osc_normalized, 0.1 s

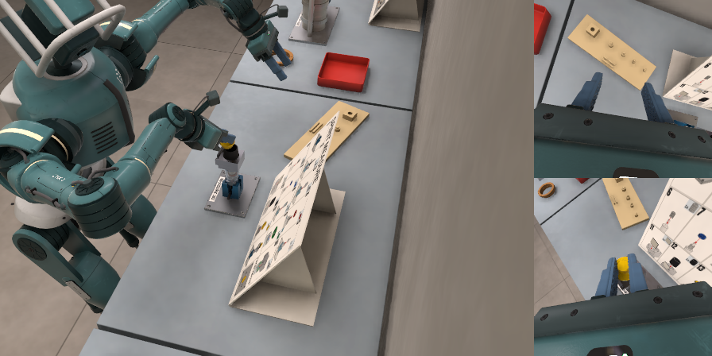R 378 61 209, 38 66 -65, 86 -51 -1, 16. L 452 339 235, 58 4 -81, 6 -100 0, 60. Base. Camera 730 -926 1092, -18 69 -70, 97 25 1

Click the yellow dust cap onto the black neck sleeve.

[0.007, 0.013, -0.028, 0.000, 0.000, 0.000, 0.84, 0.000, 0.000, 0.000, 0.000, 0.000, 0.000, -0.09, 0.000, 0.000, 0.000]
